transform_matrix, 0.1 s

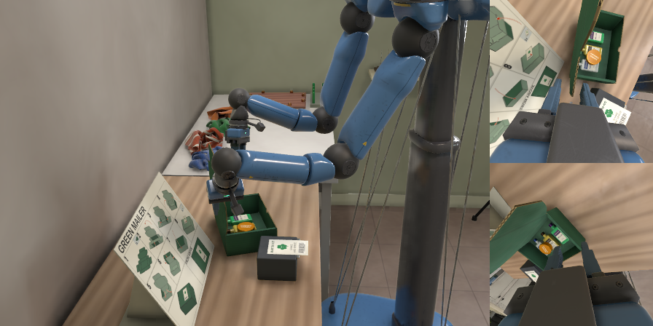R 510 -155 179, 9 26 -96, -48 -83 -28, 38. L 592 184 193, 2 -53 -85, -100 -6 1, 38. Base. Camera 679 1444 871, -11 -91 -39, -99 14 -4
right matrix: 0.873 -0.478 0.095 0.510 -0.485 -0.833 0.265 -0.155 -0.048 -0.277 -0.960 0.179; gripper: 0.038
left matrix: 0.057 -0.998 0.020 0.592 -0.844 -0.059 -0.532 0.184 0.533 0.014 -0.846 0.193; gripper: 0.038
base: 0.000 0.000 0.000

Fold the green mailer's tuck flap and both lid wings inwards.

right matrix: 0.794 -0.607 0.033 0.526 -0.569 -0.723 0.393 -0.150 -0.214 -0.331 -0.919 0.196
left matrix: 0.057 -0.998 0.021 0.592 -0.844 -0.059 -0.533 0.172 0.533 0.013 -0.846 0.193
